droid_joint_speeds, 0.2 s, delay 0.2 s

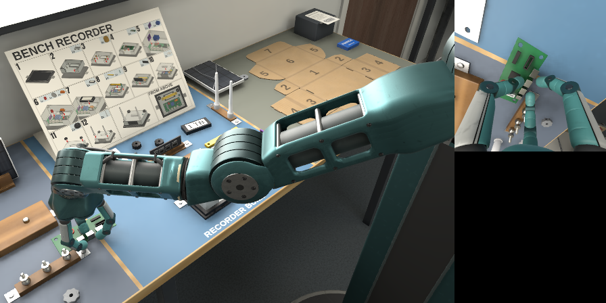R joints 50 52 37 -31 -63 -127, 431 -493 819, 0 0 -100, 8 100 0, 25, tips 0 -21 153, 18 10 152, -18 10 153. Torso joints 634. Base. Camera 589 70 1486, -54 -54 -65, -71 70 1

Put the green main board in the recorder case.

[0.00, 0.00, 0.00, 0.00, 0.00, 0.00, 0.90, 0.000, 0.012, 0.000, -0.010, -0.004, 0.000, 0.012, -0.008, 0.000, 0.000, 0.000, 0.000, 0.00]
